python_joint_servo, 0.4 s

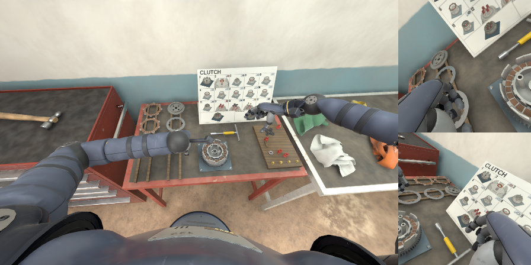R joints 81 58 -102 88 131 -35 -36, 555 -210 968, -14 34 -93, 72 68 14, 54, tips 15 0 124, 15 94 125, 6 44 74, -10 40 66, -21 39 60. L joints 47 34 -78 119 20 -92 86, 444 88 891, -7 -2 -100, -99 -14 7, 14, tips 17 -27 106, 17 -68 108, 6 -44 75, -10 -41 66, -21 -39 60. Torso joints 774. Base. Camera 122 6 1475, 58 5 -82, 8 -100 0
right.servo_j([1.407, 1.005, -1.783, 1.539, 2.282, -0.609, -0.634])
right.gripper.move(0.054)
right.move_thumb(0.015, 0.000, 0.124)
right.move_index(0.015, 0.094, 0.125)
right.move_middle(0.006, 0.044, 0.074)
right.move_ring(-0.010, 0.040, 0.066)
right.move_little(-0.021, 0.039, 0.060)
left.servo_j([0.814, 0.593, -1.364, 2.071, 0.341, -1.606, 1.501])
left.gripper.move(0.014)
left.move_thumb(0.017, -0.027, 0.106)
left.move_index(0.017, -0.068, 0.108)
left.move_middle(0.006, -0.044, 0.075)
left.move_ring(-0.010, -0.041, 0.066)
left.move_little(-0.021, -0.039, 0.060)
torso.move(0.774)
base.move(0.000, 0.000, 0.000)

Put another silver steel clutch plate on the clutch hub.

right.servo_j([1.408, 1.006, -1.783, 1.540, 2.281, -0.610, -0.633])
right.move_middle(0.006, 0.043, 0.074)
left.servo_j([0.763, 0.749, -1.385, 1.996, 0.299, -1.376, 1.476])
left.move_middle(0.006, -0.044, 0.074)
left.move_ring(-0.010, -0.040, 0.066)
